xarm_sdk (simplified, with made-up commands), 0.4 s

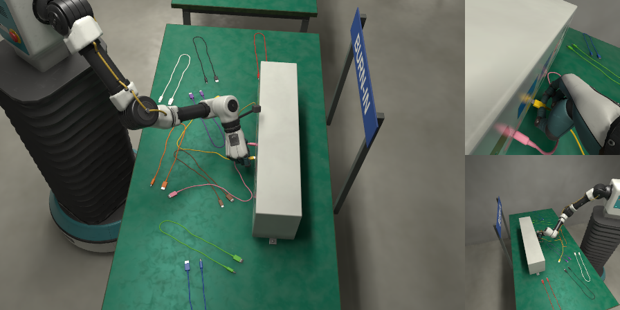R 233 -681 34, 23 -29 -93, -78 -62 1, 0, tips 18 35 106, 19 55 108, 6 45 63, -10 44 56, -22 42 50. Base. Camera -531 -1156 1344, 47 34 -82, 62 -79 3
arm.set_servo_cartesian([233.3, -680.8, 33.6, 179.7, -21.6, -51.2])
arm.set_gripper_position(0)
arm.move_thumb(17.6, 34.7, 105.9)
arm.move_index(19.0, 54.5, 107.8)
arm.move_middle(6.4, 44.7, 62.7)
arm.move_ring(-10.3, 43.6, 55.6)
arm.move_little(-22.3, 42.4, 50.4)
base.move(0.0, 0.0, 0.0)

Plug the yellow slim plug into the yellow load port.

arm.set_servo_cartesian([234.0, -681.1, 35.0, 179.6, -18.3, -52.3])
arm.move_thumb(21.3, 56.7, 90.2)
arm.move_index(24.8, 29.1, 85.7)
arm.move_middle(6.4, 44.7, 62.8)
arm.move_ring(-10.4, 43.7, 55.5)
arm.move_little(-21.8, 42.4, 50.5)
